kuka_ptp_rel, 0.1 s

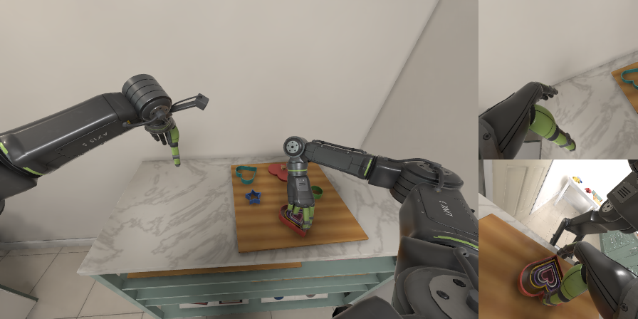R joints 67 63 -76 93 107 -110 -129, 349 -353 74, -1 -1 -100, -95 31 1, 89, tips 15 -5 124, 23 100 126, 6 99 126, -10 40 66, -21 39 60. L joints 97 13 -80 83 -119 89 -112, 569 -10 272, 0 0 -100, -100 0 0, 96, tips 15 12 123, 21 -106 124, 4 -106 125, -13 -107 122, -28 -104 102. Torso joints 463. Base. Camera 104 -34 583, 72 -29 -63, -37 -93 0

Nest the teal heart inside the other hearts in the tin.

R: PTP_REL {A1 0.36, A2 -1.18, A3 0.71, A4 -3.00, A5 1.15, A6 0.65, A7 2.59}
R: GRIP(96.0)
R: SET_index({index_x 0.3, index_y 2.1, index_z -0.7})
L: PTP_REL {A1 -0.01, A2 -0.02, A3 -0.01, A4 -0.05, A5 0.00, A6 -0.02, A7 -0.02}
